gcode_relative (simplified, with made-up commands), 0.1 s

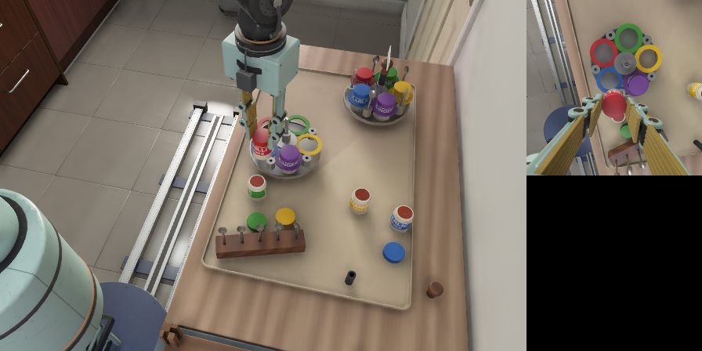R 420 -445 983, -1 -1 -100, -32 -95 1, 44. Camera -180 -590 1684, 57 13 -81, 23 -97 0

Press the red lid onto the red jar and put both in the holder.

G91 G1 X13.7 Y3.8 Z0.1 A-0.3 B0.1 C4.0 S35.2
